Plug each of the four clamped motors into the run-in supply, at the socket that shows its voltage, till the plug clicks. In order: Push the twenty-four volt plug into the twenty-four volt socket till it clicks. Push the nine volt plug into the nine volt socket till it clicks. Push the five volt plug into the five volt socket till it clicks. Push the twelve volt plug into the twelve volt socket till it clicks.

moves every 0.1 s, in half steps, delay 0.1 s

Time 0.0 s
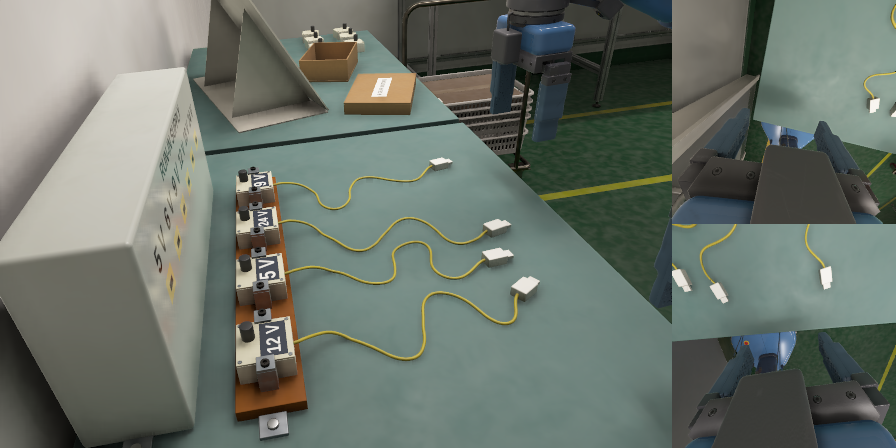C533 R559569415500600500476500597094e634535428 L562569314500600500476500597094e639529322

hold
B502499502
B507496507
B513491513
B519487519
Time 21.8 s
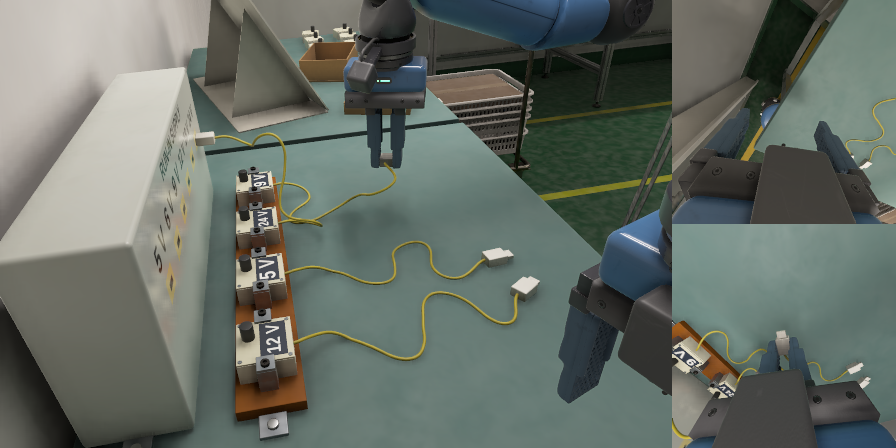C533 R511575404500600501599500490017e585535427 L540569296500600500452500588094e613529323

R424470415500394500500
R422470417501394502500
R421472419503394505500
R421476421504394509500
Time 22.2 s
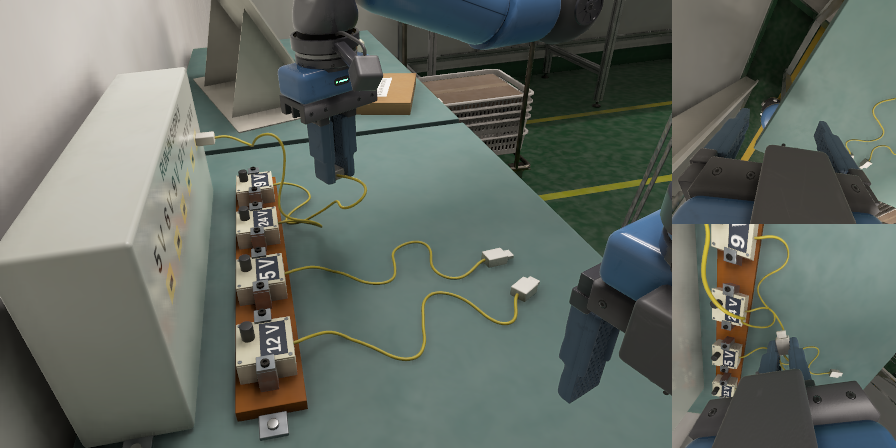C533 R494569385500600501576500565017e564530417 L540569296500600500452500588094e613529323

R423484429503400511500
R424492442501410511500
R432496460501428511500
R444498478500448510500
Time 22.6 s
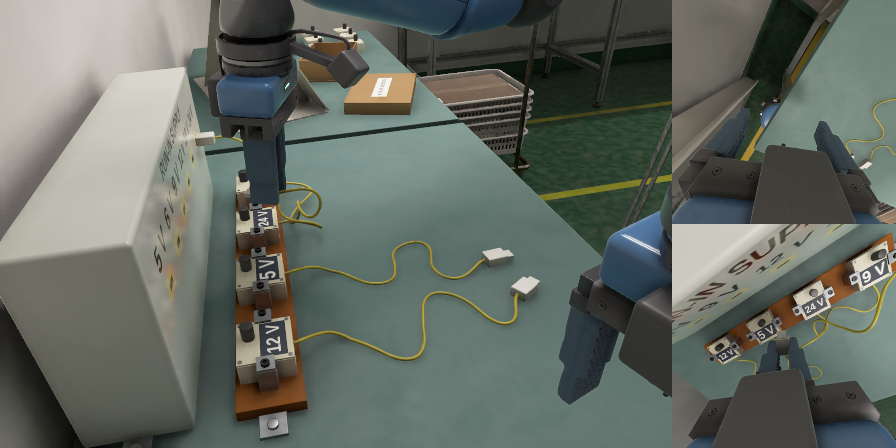C533 R477565370492600501511500599017e550522407 L540569296500600500452500588094e613529323

R461500490498472508500
R478500497499488504500
R492498500
R498498501
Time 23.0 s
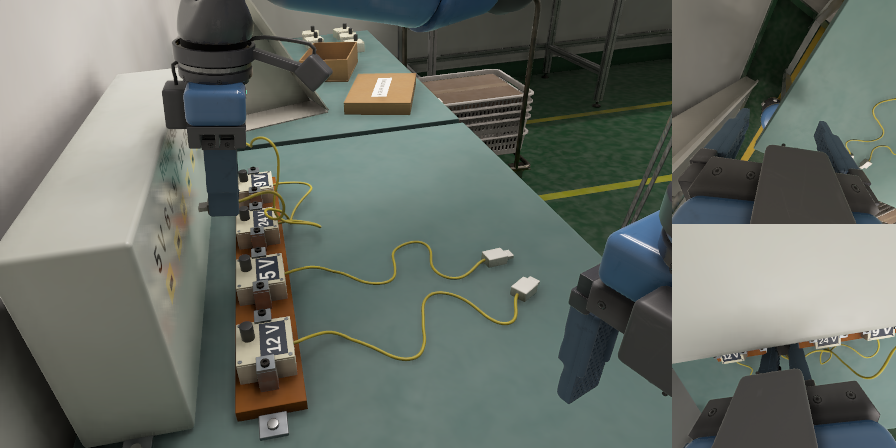C533 R467565366488599498485500599017e545518405 L540569296500600500452500588094e613529323

hold
hold
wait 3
R498500500
R494500499
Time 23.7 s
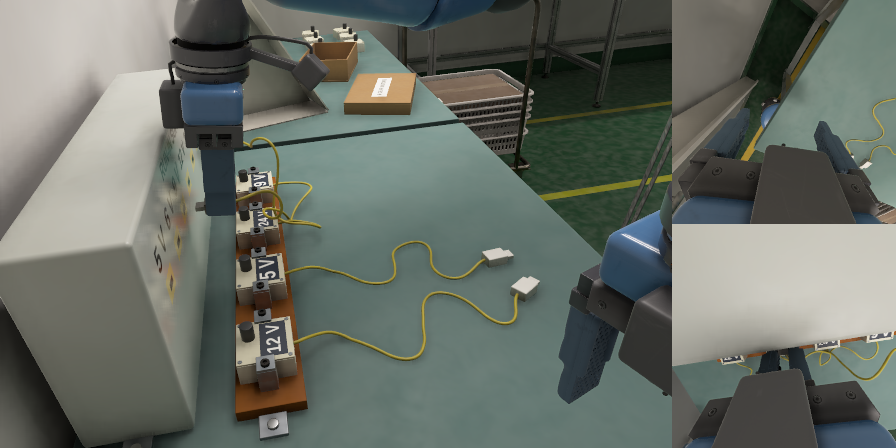C533 R467565366487599498485500599017e544518405 L540569296500600500452500588094e613529323

R486498497
R482498498
R480500497
R482500498
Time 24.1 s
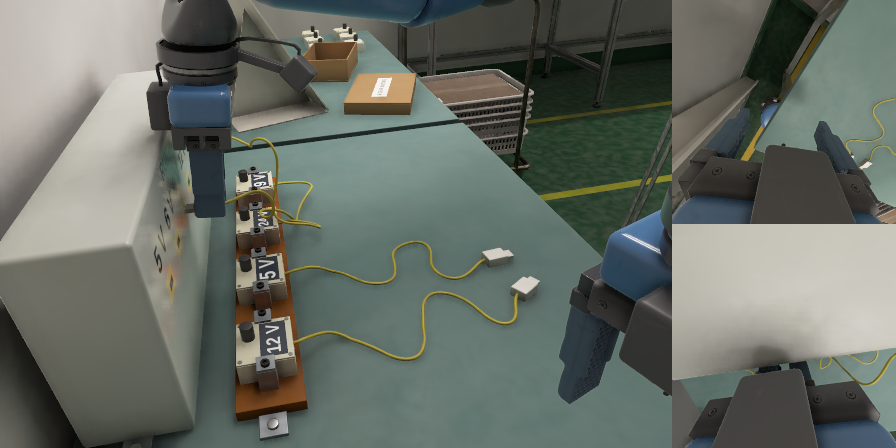C533 R464565366487599498485500599017e542516404 L540569296500600500452500588094e613529323

R484500498
R482500498
R482500498
hold
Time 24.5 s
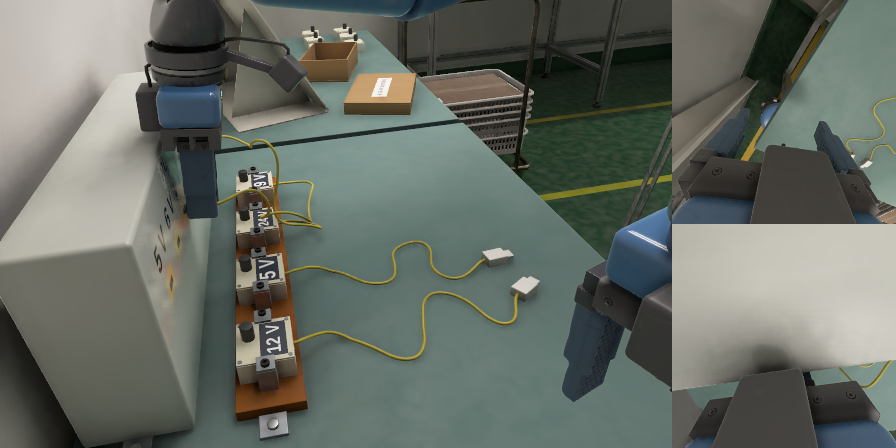C533 R462565366489599498485500599017e539514403 L541569296500600500452500588094e613529323

hold
hold
hold
R486500499
R482500498
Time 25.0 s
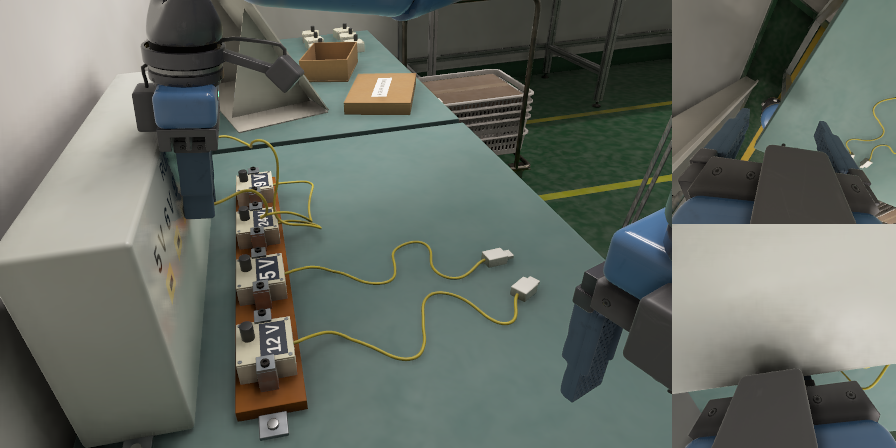C533 R462565366489599498485500599017e539513403 L541569296500600500452500588094e613529323

hold
hold
hold
R486500497
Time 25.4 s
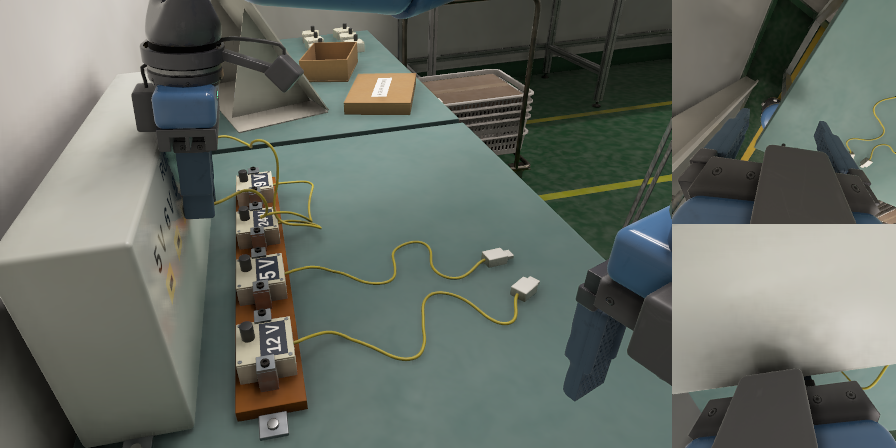C533 R462565366489599499485500599017e538513402 L541569296500600500452500588094e613529323

R492500498
R496500499
R502500500
hold
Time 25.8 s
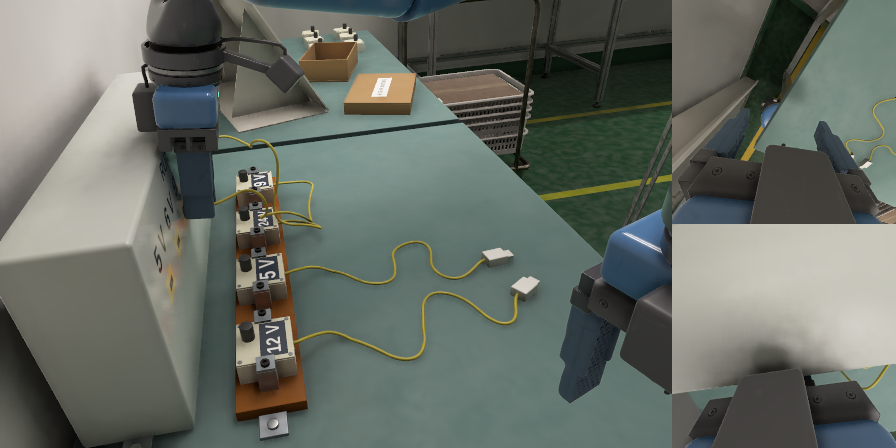C533 R462565366488599498485500599017e539514403 L540569296500600500452500588094e613529323

hold
hold
hold
hold
hold
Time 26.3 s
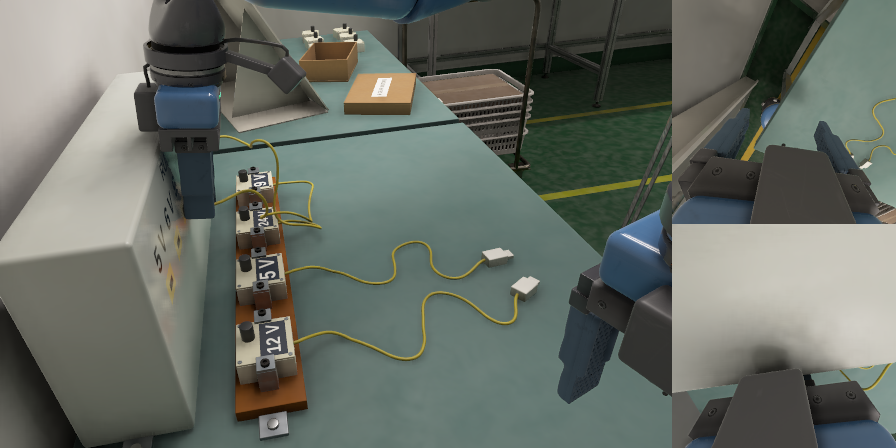C533 R462565366487599498485500599017e540514403 L540569296500600500452500588094e613529323

R504500501
hold
hold
R504500501500500500514
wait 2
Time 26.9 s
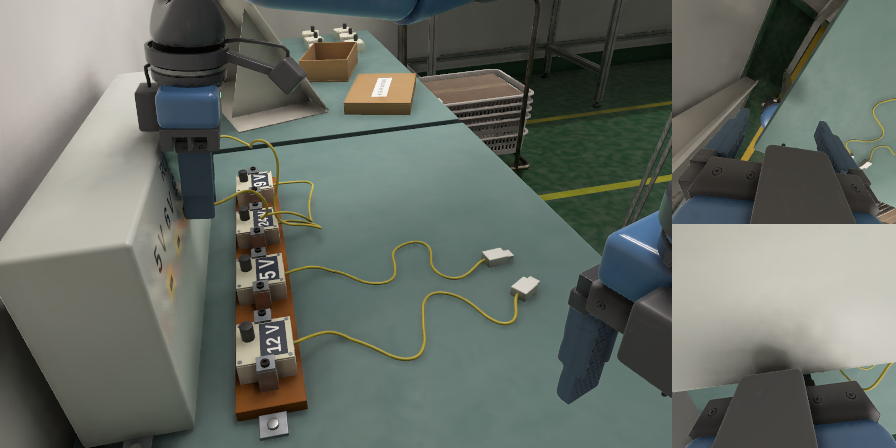C533 R462565366487599498485500599017e540515403 L540569296500600500452500588094e613529323

hold
hold
hold
R500498500
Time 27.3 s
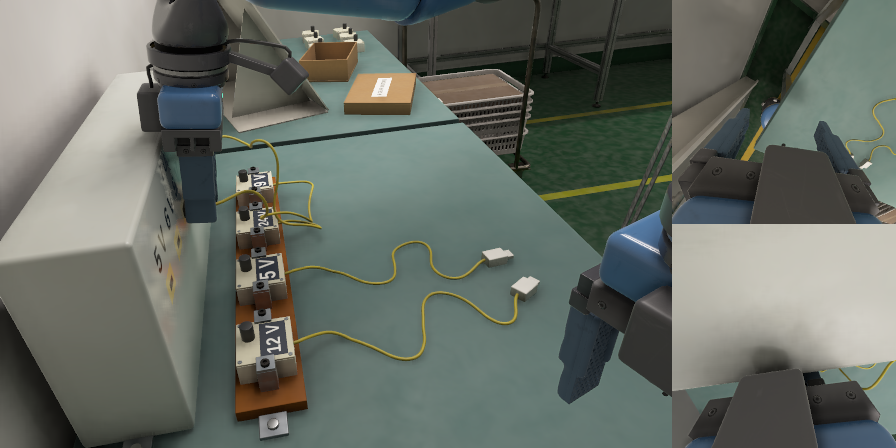C533 R462565366487599498485500599031e541515403 L540569296500600500452500588094e613529323

hold
hold
hold
hold
hold
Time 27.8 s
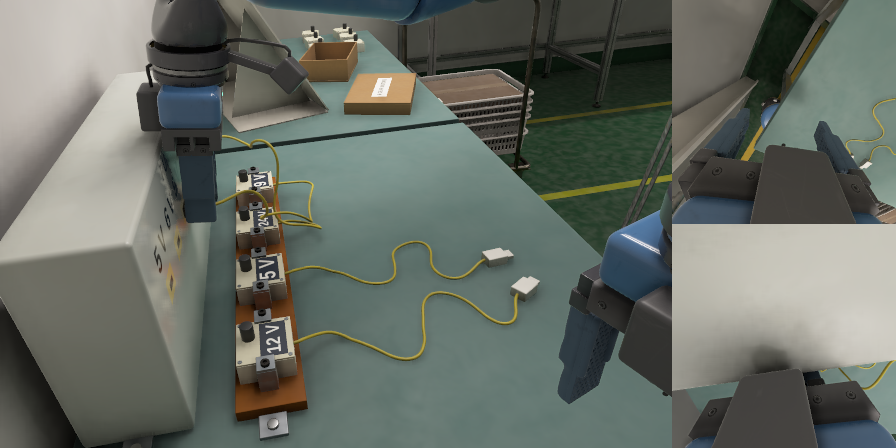C533 R462565366487599498485500599031e541515403 L540569296500600500452500588094e613529323

R500498500
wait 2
R502498500
R506494501
R514490501
R524486504500498500500
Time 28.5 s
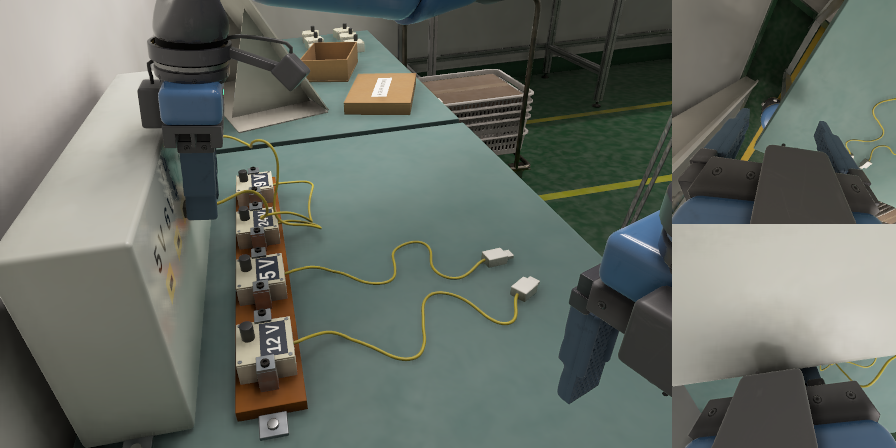C533 R463564366487599498485500599031e541515403 L540569296500600500452500588094e613529323

R538486505500490498500
R550488506501480496500
R560498507501460494500
R566506506502440492503
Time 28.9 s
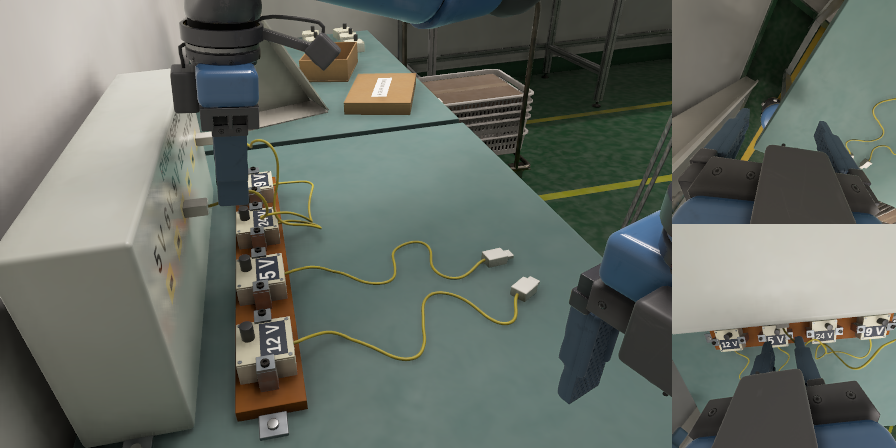C533 R472561367489599497473500596031e546519405 L540569296500600500452500588094e613529323

R573514504504420493500
R576518502505406495505
R577522505507398496500
R579524505507394496500
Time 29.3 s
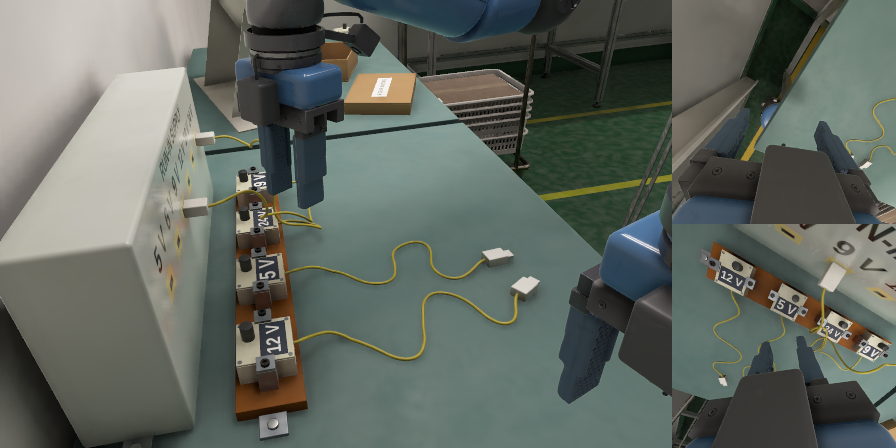C533 R488565368496600495422500562036e556525409 L540569296500600500452500588094e613529323

R579524505507394496500
R577524505507394498503
R575524504504394499500
R575524504502394500500
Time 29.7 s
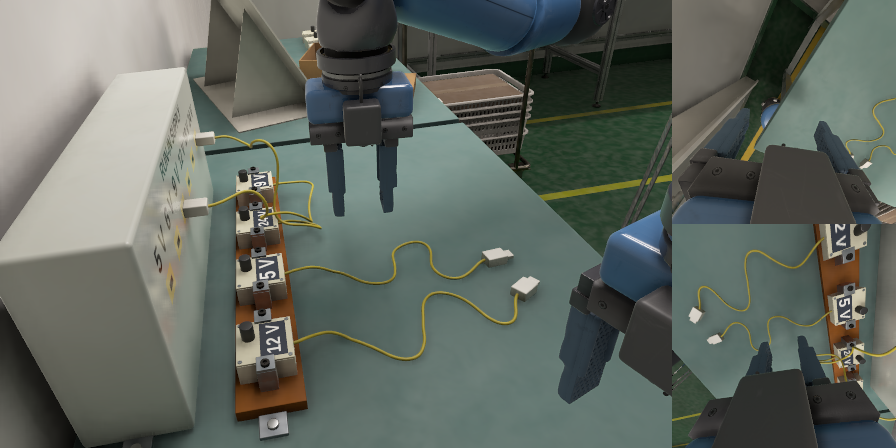C533 R505570369500600499401500486039e567530413 L540569296500600500452500588094e613529323

R575524504500394500500
R575524504500394500503
R575524504500394500500
R573524504500396498500
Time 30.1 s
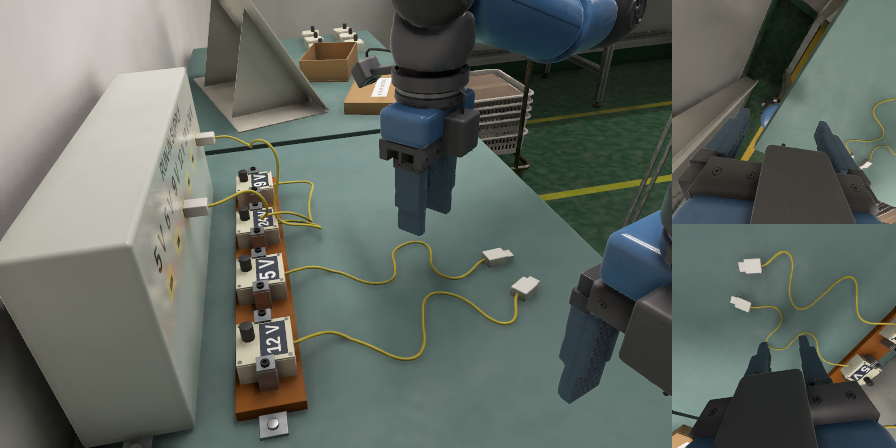C533 R522576370500600500442500419042e579534419 L540569296500600500452500588094e613529323

R565520502499404498500
R555516501499414496500
R543510500499434496500
R529504501501456496500
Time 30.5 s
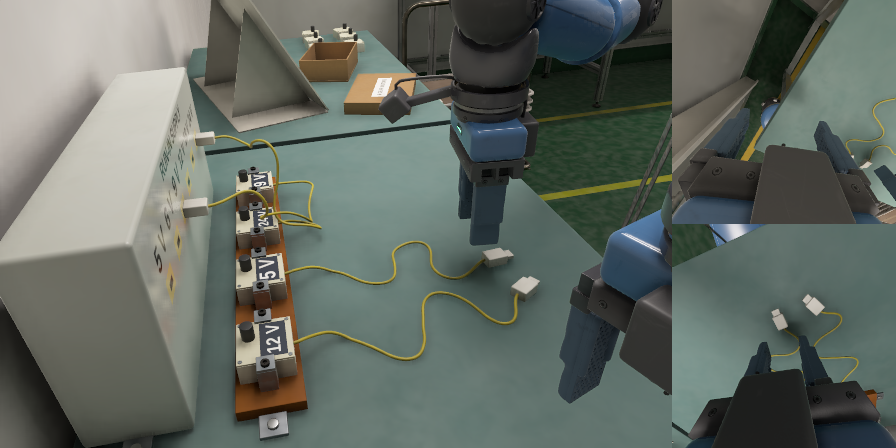C533 R535580370502600501507500400042e588535426 L540569296500600500452500588094e613529323

R514502501500476498500
R506500501500490498500
R502500500500496498500
hold
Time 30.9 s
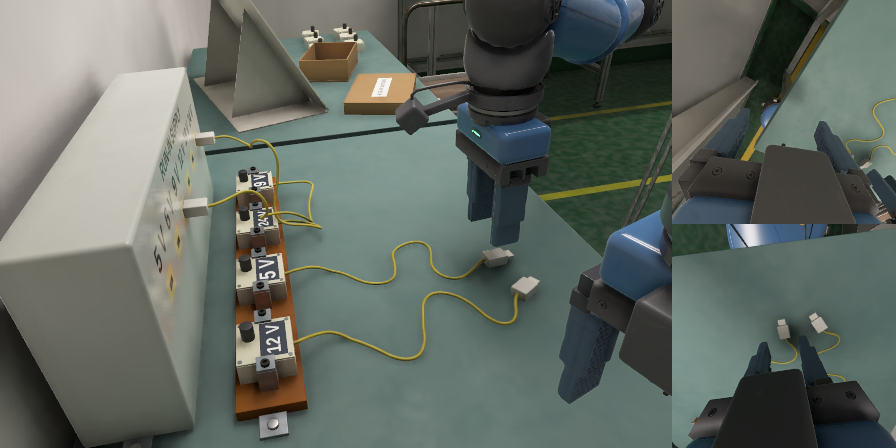C533 R538580370503600501523500403042e590535428 L540569296500600500452500588094e613529323

hold
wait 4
R502502500500500500488
R502508500500500498500
R502516500501500494500
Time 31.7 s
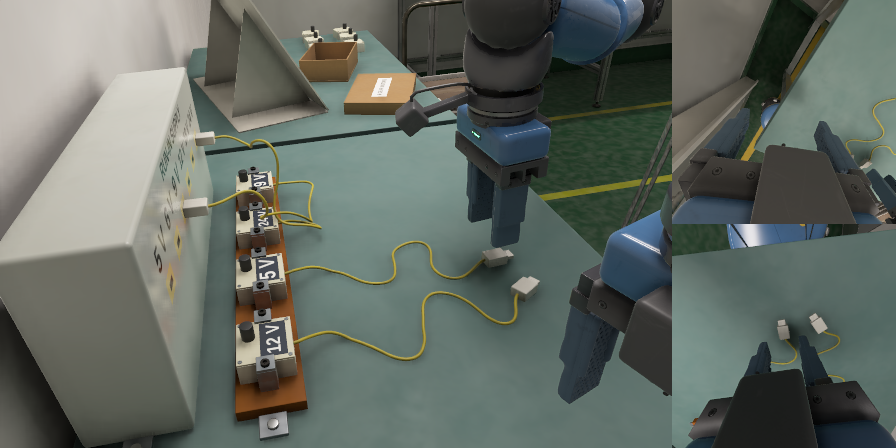C533 R538581370504600501523500403042e590535427 L540569296500600500452500588094e613529323

R502522500500500492500
R502528500500500492500
R502528500501500494500
R502526499501500494500
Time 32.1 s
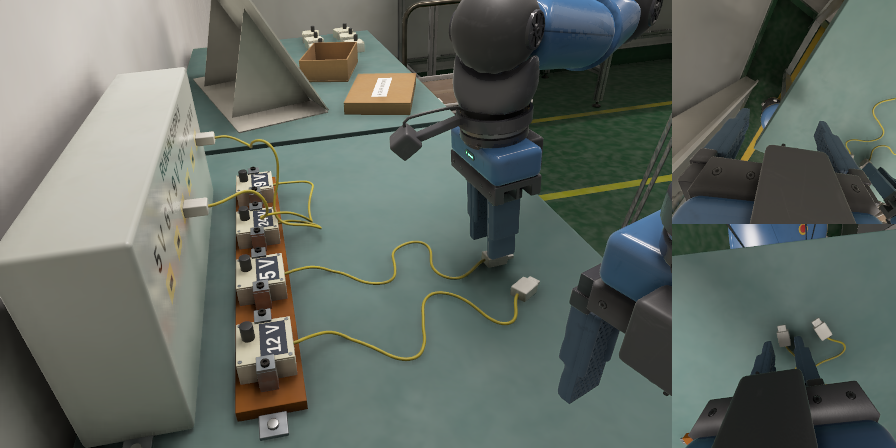C533 R539586370510600502523500403030e589535427 L540569296500600500452500588094e613529323

R500524498
R500518500
hold
R500502500
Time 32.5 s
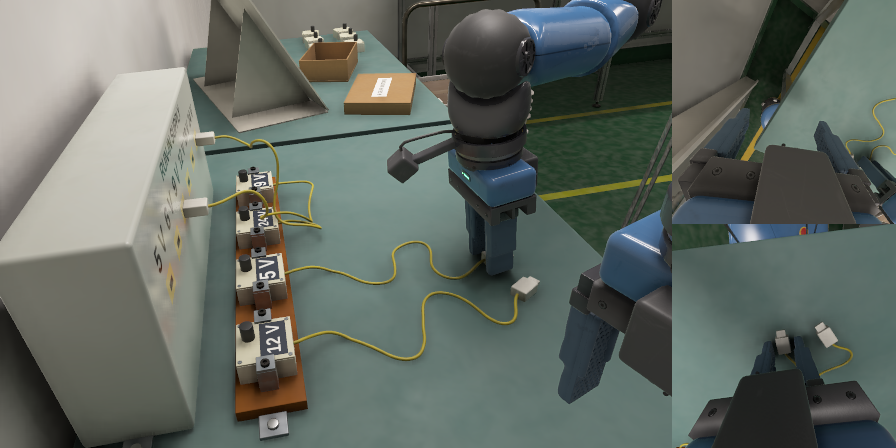C533 R539591370512599503523500403030e588535426 L540569296500600500452500588094e613529323

R500500500500500500470
hold
R500500500
hold
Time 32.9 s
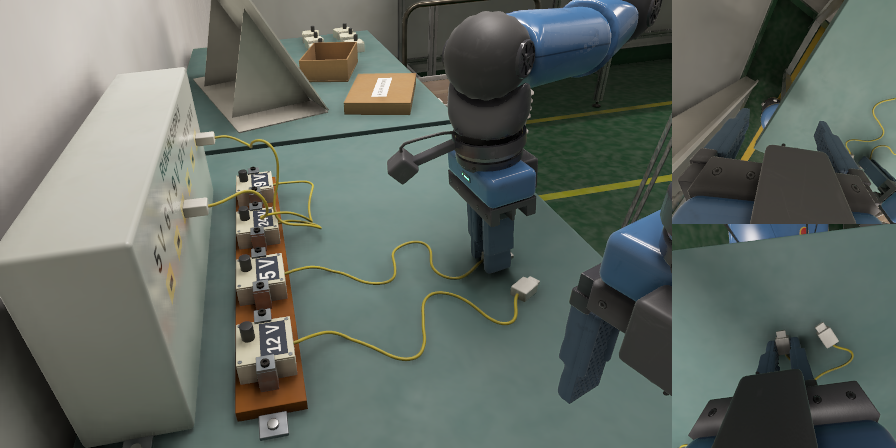C533 R539591370512599503523500403018e588535426 L540569296500600500452500588094e613529323

hold
hold
R500496500
R500492500
R500484500499500504500
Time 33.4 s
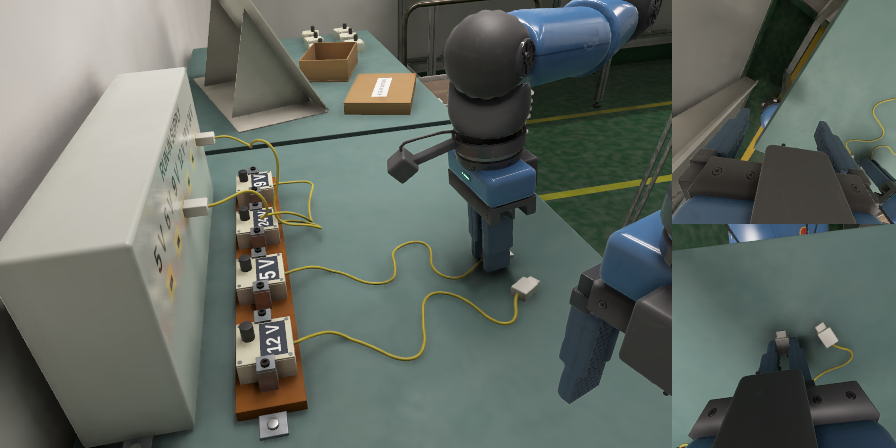C533 R539590370512599503523500403017e588535426 L540569296500600500452500588094e613529323

R498478500498502508500
R493474496498510510500
R485474492499522512500
R471474483500540510500
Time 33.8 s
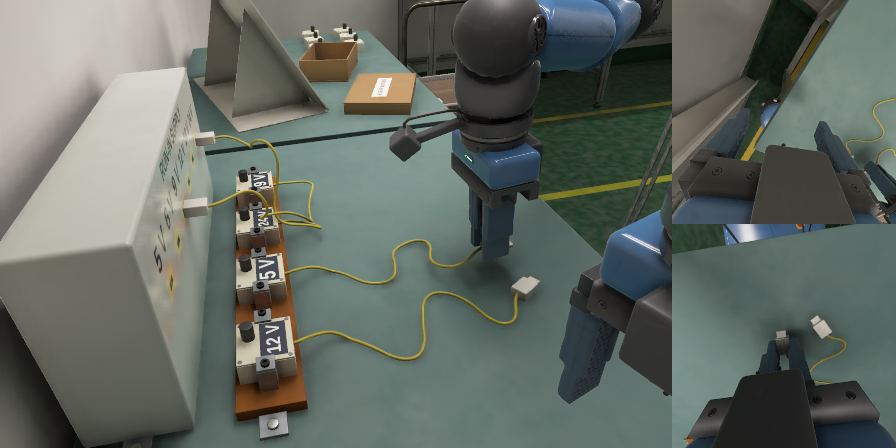C533 R538585370506600501518500402017e589535427 L540569296500600500452500588094e613529323

R459472475500560508500
R446472470501580506500
R437474464501594502500
R433474461500602500500
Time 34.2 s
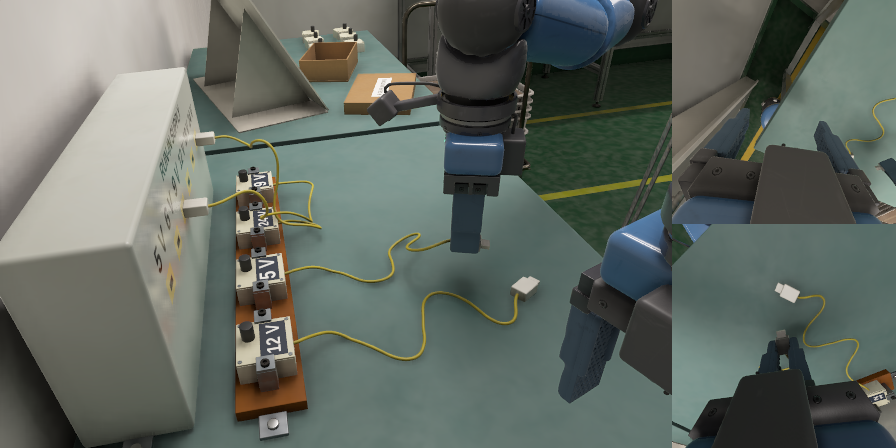C533 R528580364500600500468500405017e584535422 L540569296500600500452500588094e613529323

R430472460500606500500
R429472462500606500500
R429472462500606500500
R429472462500606502500
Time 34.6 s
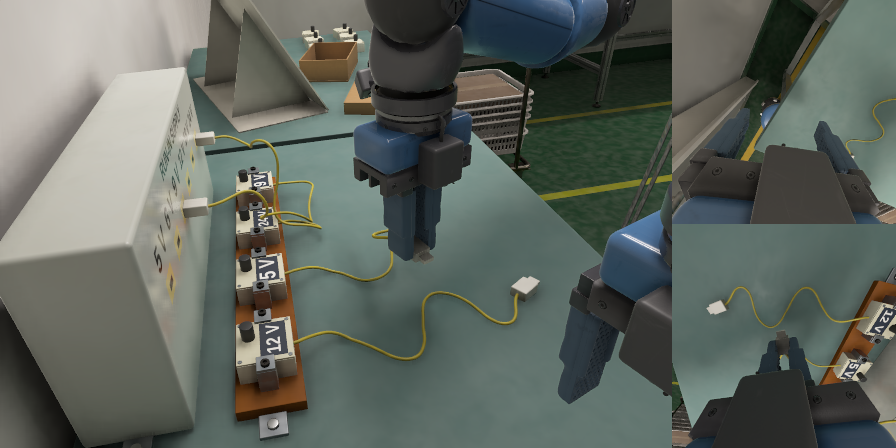C533 R512574355500600500410500457017e571531410 L540569296500600500452500588094e613529323

R430472460500606502500
R430472460496606501500
R430474460493606502500
R427478461493606504500
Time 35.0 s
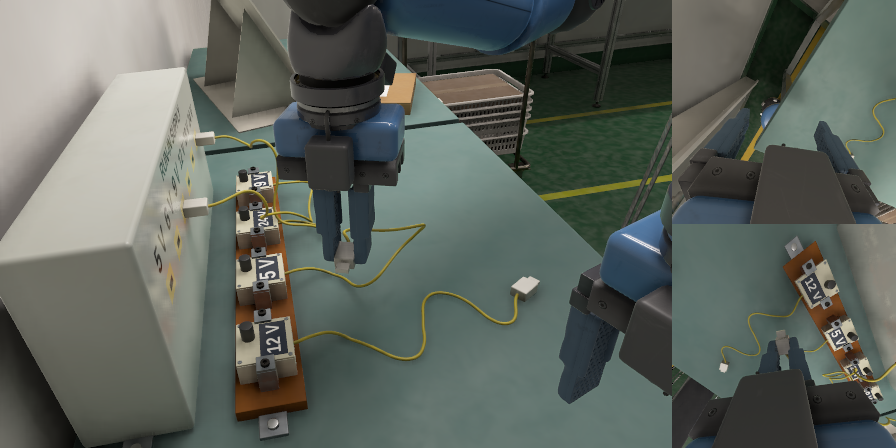C533 R496568346499600499406500535017e558523400 L540569296500600500452500588094e613529323

R429482464493604504500
R430488468494598507500
R432494475496586509500
R442498484496566509500
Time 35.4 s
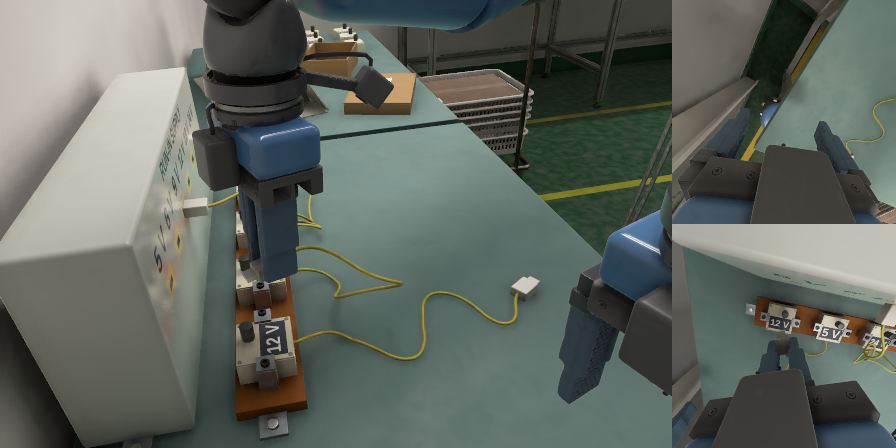C533 R481565339494600497456500590017e547514392 L540569296500600500452500588094e613529323

R455498489496546507500
R470498495499526506500
R484498498499510504500
R494500501500502502500
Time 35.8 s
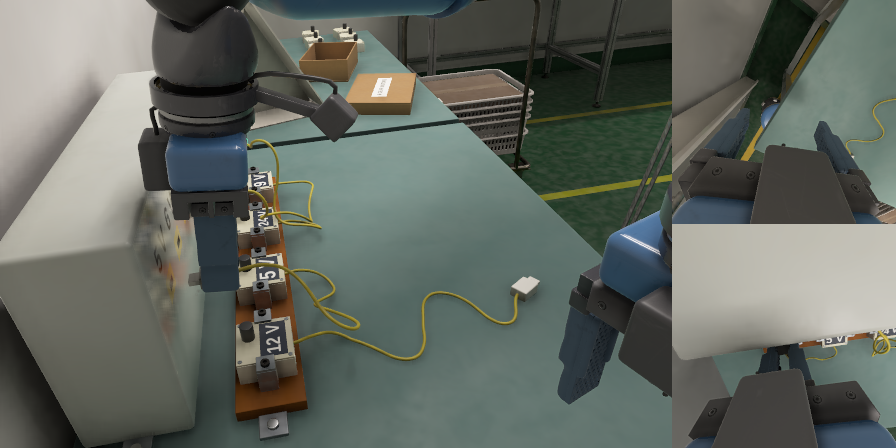C533 R472565337488599498485500599017e541508388 L540569296500600500452500588094e613529323

hold
hold
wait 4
R498500500
R494500499
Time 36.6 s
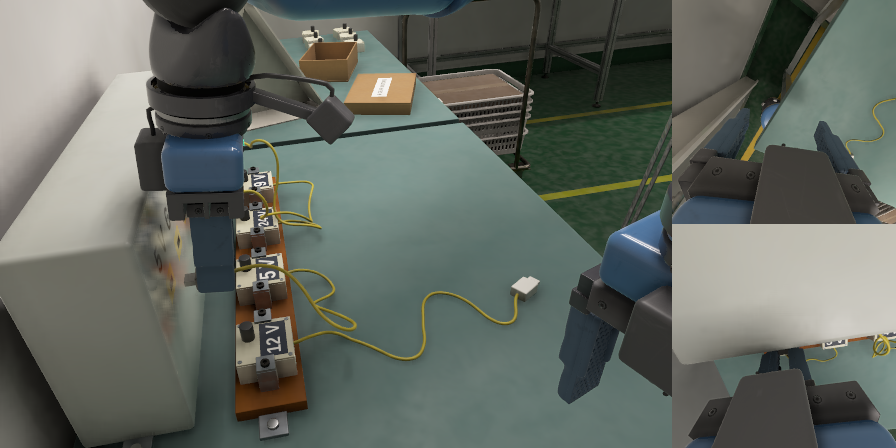C533 R471565337487599498485500599017e541507388 L540569296500600500452500588094e613529323

R486498497
R482498498
R480500497
R482498498
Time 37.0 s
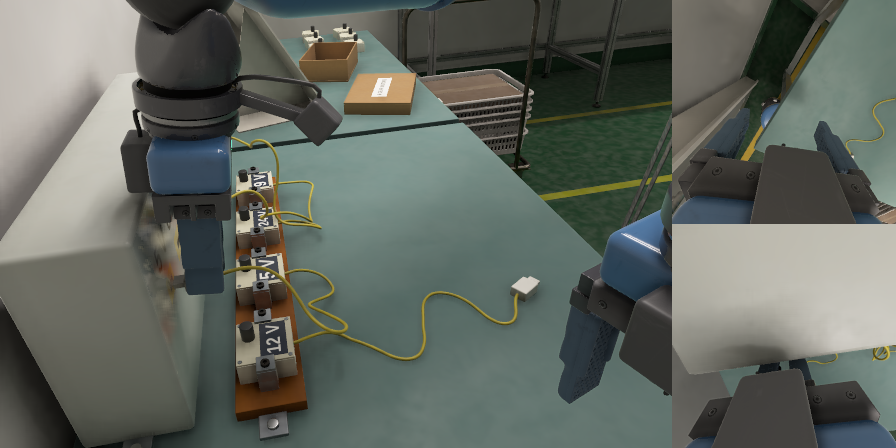C533 R469565336488599498485500599017e539505387 L540569296500600500452500588094e613529323

R484498498
R482500498
hold
hold
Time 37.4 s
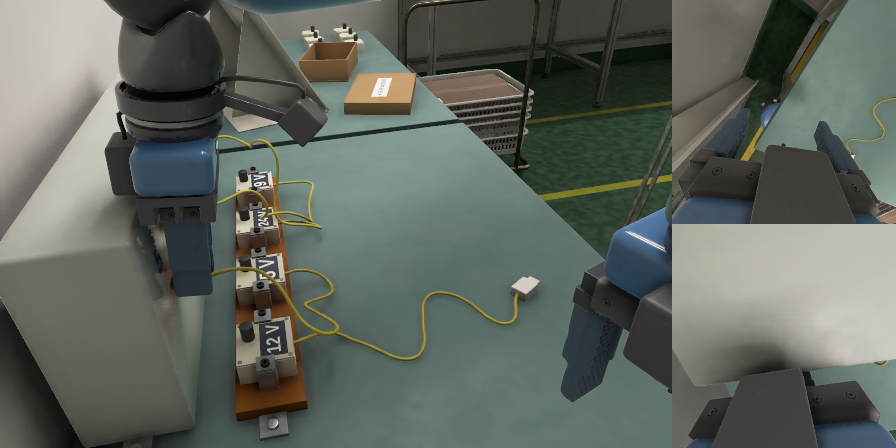C533 R467565336488599498485500599017e536501386 L541569296500600500452500588094e613529323

hold
hold
R486500497
R484500498
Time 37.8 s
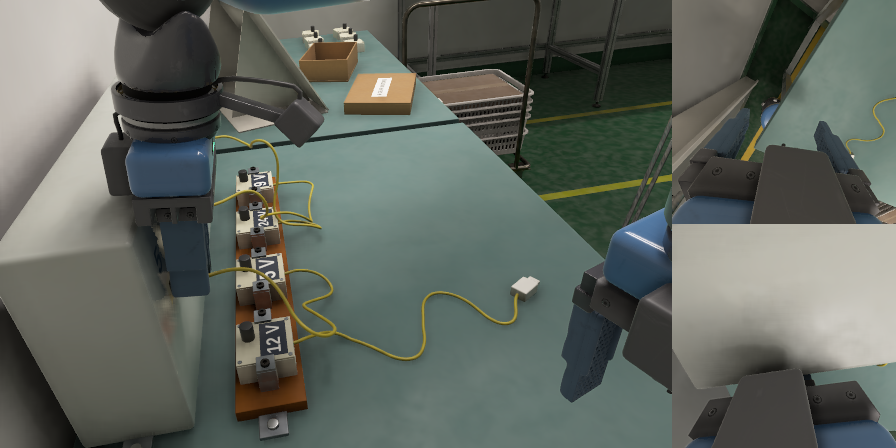C533 R466565336489599499485500599017e536501386 L540569296500600500452500588094e613529323

R482500498
hold
R482500498499500504500
hold
hold
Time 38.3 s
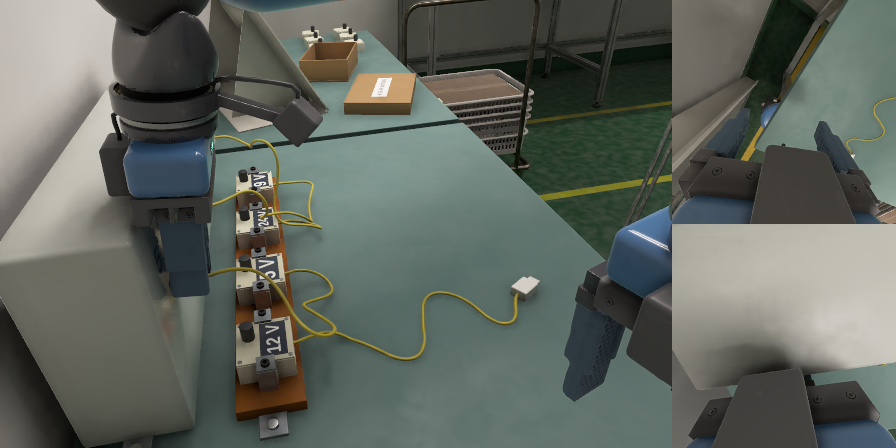C533 R466565336489599499485500599017e535500385 L541569296500600500452500588094e613529323

R488500497
R492500498
R498500500
R502500500
hold
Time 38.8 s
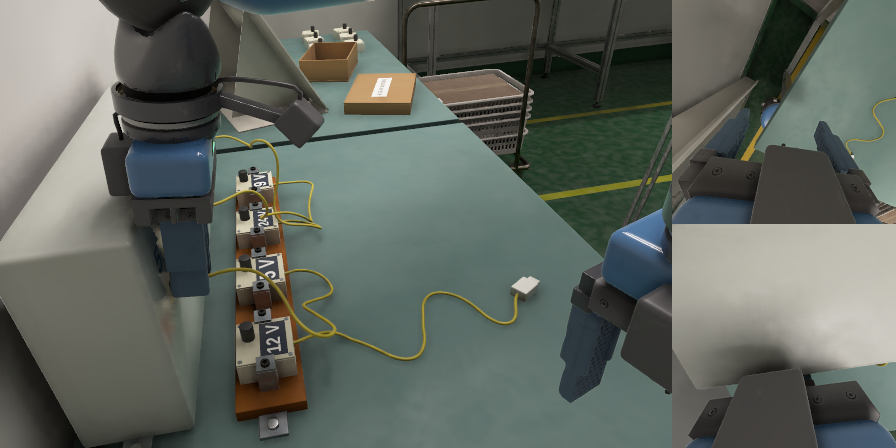C533 R466565336488599499485500599017e536502386 L540569296500600500452500588094e613529323

hold
hold
hold
R502498500500500500514
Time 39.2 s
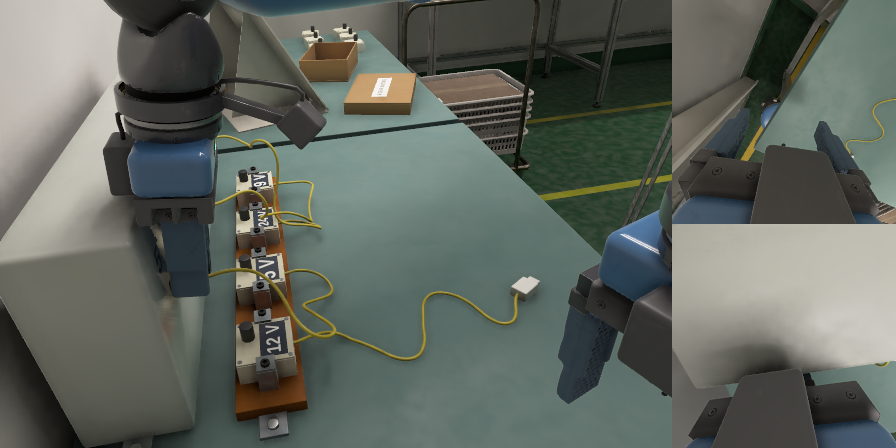C533 R466565336487599498485500599017e537503386 L540569296500600500452500588094e613529323

hold
hold
hold
hold
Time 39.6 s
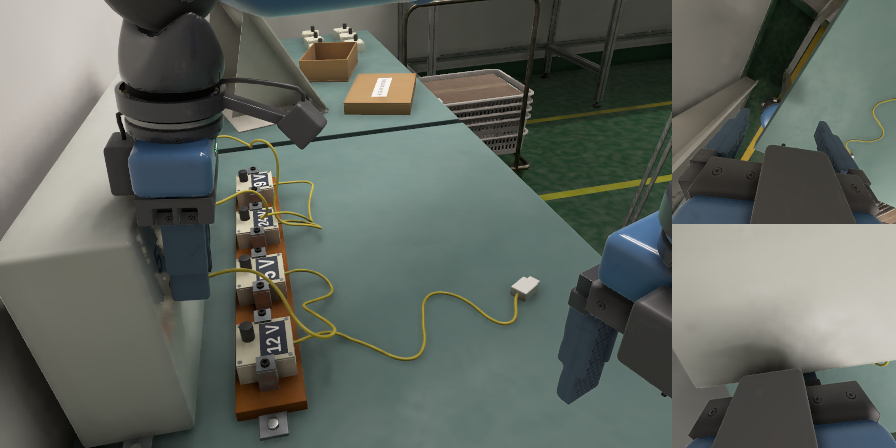C533 R467565336487599498485500599031e537503386 L540569296500600500452500588094e613529323

R500500500
hold
hold
hold
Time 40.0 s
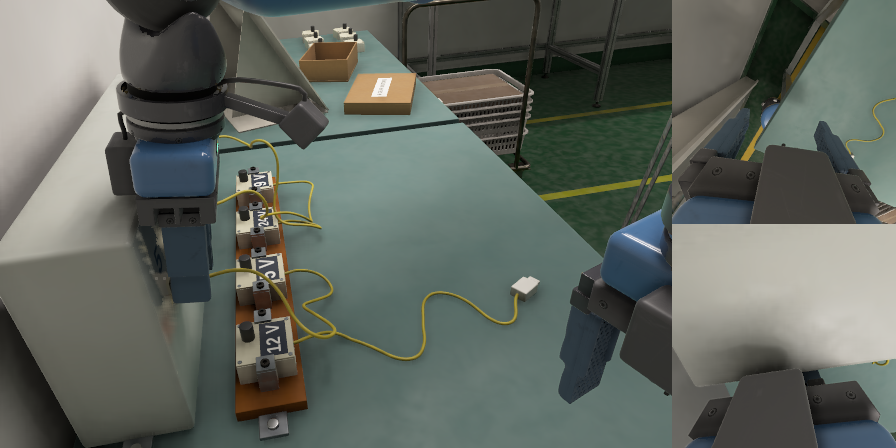C533 R467565336487599498485500599031e537503386 L540569296500600500452500588094e613529323

hold
R504496501
R508492502
R514490501
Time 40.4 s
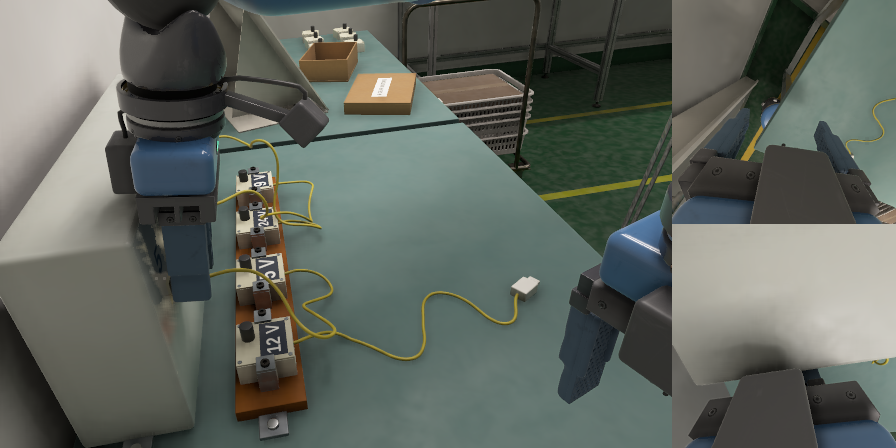C533 R467564336487599498485500599031e537503386 L540569296500600500452500588094e613529323

R520488503500498500500
R530488505500492498500
R538488505501484496500
R548494508501468496500
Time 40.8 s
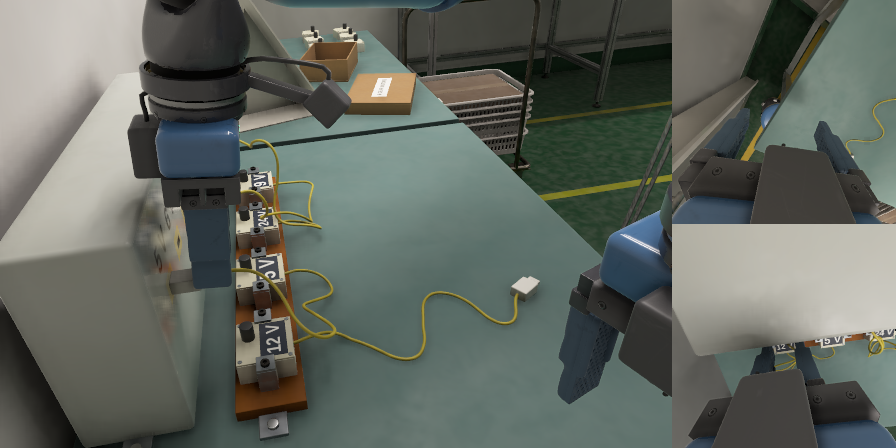C533 R472562337488599498481500598031e540507388 L540569296500600500452500588094e613529323

R555502510501450494503
R561510513503430495500
R564514516503414495500
R568518517505404495500
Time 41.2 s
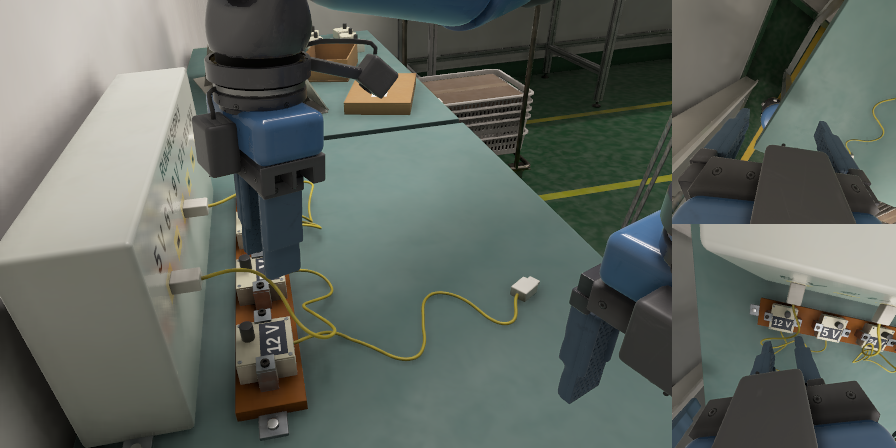C533 R484563339493600495441500581031e548515392 L540569296500600500452500588094e613529323

R568520517507398496505
R567522519507394498500
R567522519507394498500
R567520519506394499500
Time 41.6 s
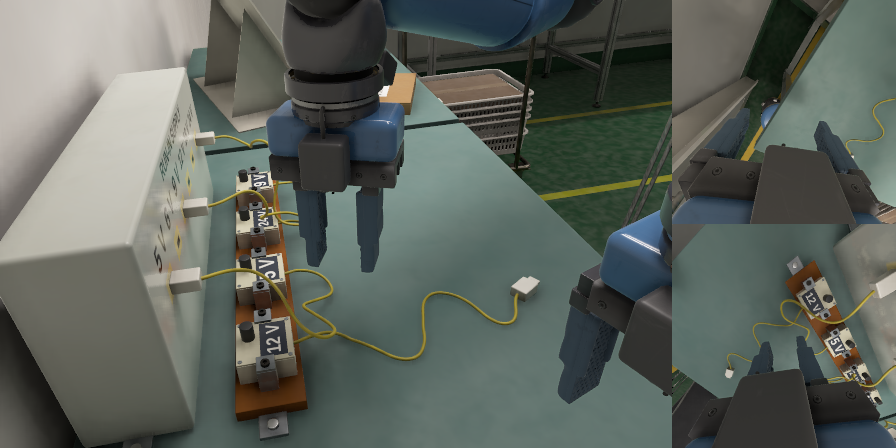C533 R499567343499600497401499517036e556522397 L540569296500600500452500588094e613529323

R567520519504394499503
R565522520504394501500
R566522518502392500500
R567520519500392500500
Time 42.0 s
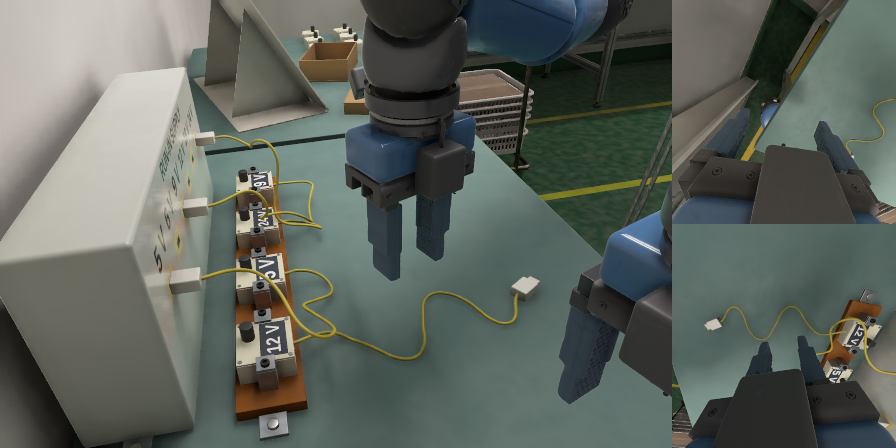C533 R514572347499600500420500440039e567528403 L540569296500600500452500588094e613529323

R566520518500394500500
R566522518500394500500
R566520516500394498503
R562518515500398498500
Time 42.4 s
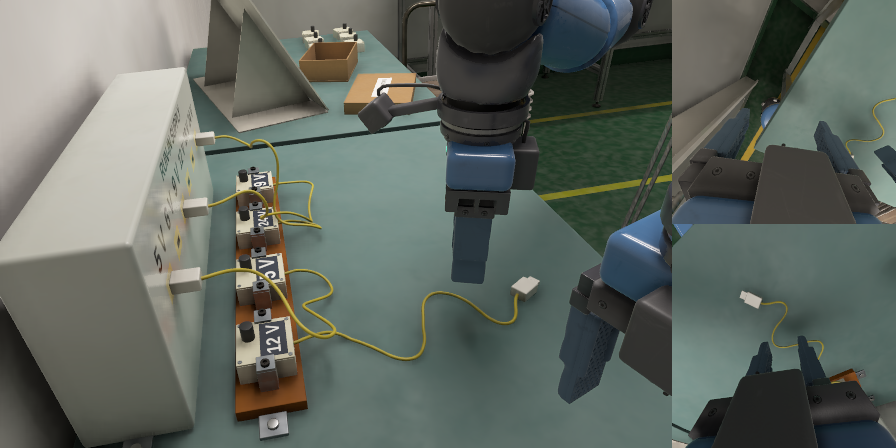C533 R528577351500600500488500401039e577532411 L540569296500600500452500588094e613529323

R556516516500406498500
R546512513501422496500
R534508511501438496500
R523504508503456497500
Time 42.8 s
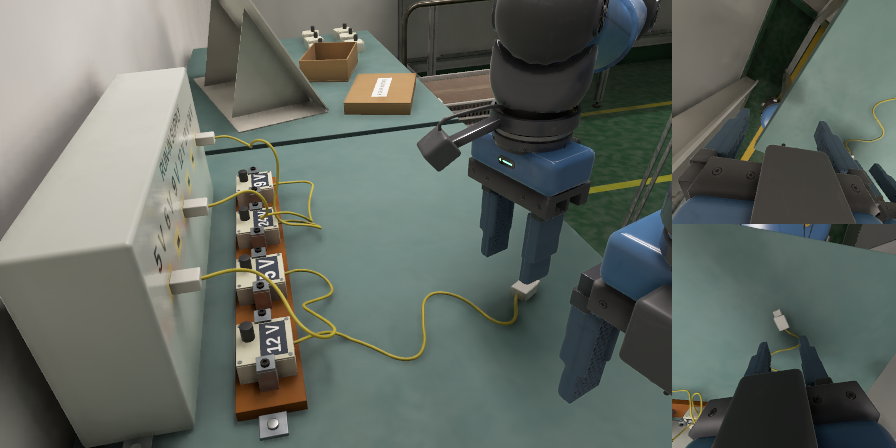C533 R540580354502600501551500414042e583534418 L540569296500600500452500588094e613529323

R515502506502474499500
R508500502500488498500
R502500500
R500500500500500500500
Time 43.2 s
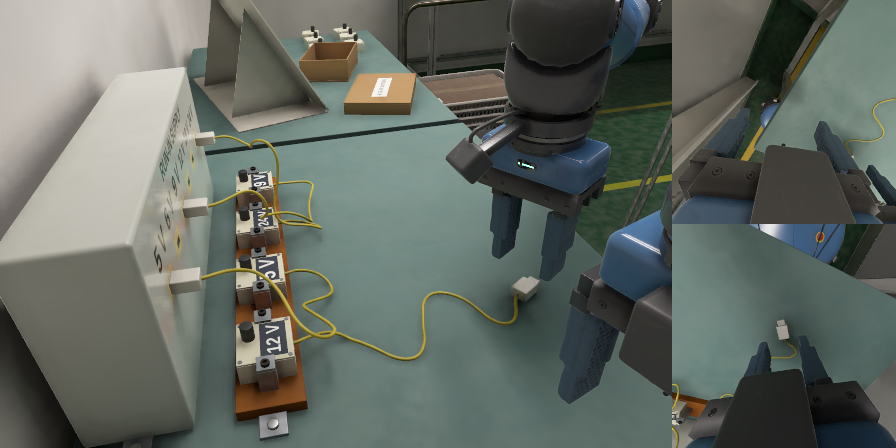C533 R543580355503600502565500424042e585534419 L540569296500600500452500588094e613529323

hold
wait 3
R500502500500500498488
R500508502502500499500
R500516502503500497500
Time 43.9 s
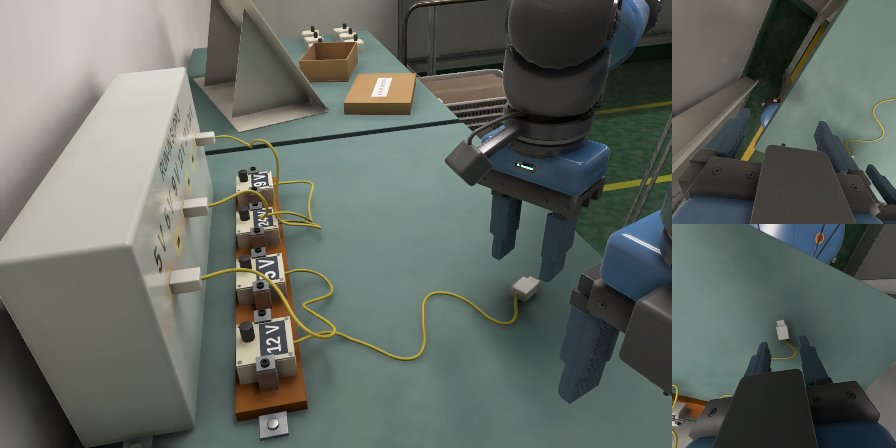C533 R543581355503600503565500424042e585534419 L540569296500600500452500588094e613529323

R502524500505502495500
R502526500506502493500
R501526502504500493500
R500526502503500495500
